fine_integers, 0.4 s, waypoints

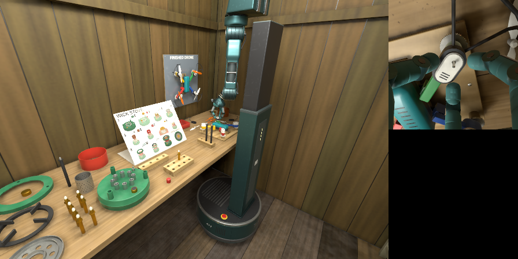R 248 -147 863, 0 0 -100, -69 -72 0, 36, tips 0 -26 152, 23 13 152, -23 13 153. Base. Camera -511 1040 1352, 60 -69 -40, -75 -66 1
24787,-14732,86332,29150,-11715,-11,3624,0,-2632,15239,2329,1345,15239,-2256,1302,15271,0,0,0

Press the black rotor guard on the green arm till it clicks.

24772,-14701,86354,29144,-11710,2,2627,0,-2132,15238,1929,1145,15239,-1756,1002,15271,3,0,0
